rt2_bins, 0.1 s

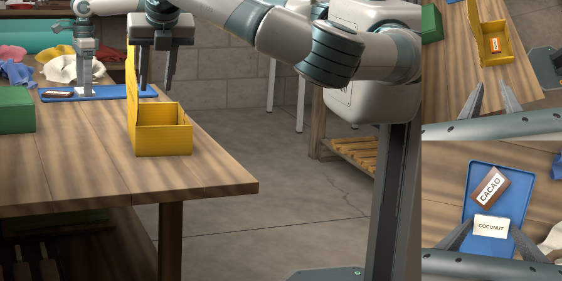R 752 -517 19, 0 0 -100, 17 -99 0, 97. L 626 218 209, 0 -47 -88, -100 0 0, 40. Base. Camera 816 1655 549, -20 -93 -30, -98 20 3

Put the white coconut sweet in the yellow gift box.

0 128 128 128 128 128 128 90 128 128 128 128 128 128 175 128 128 128
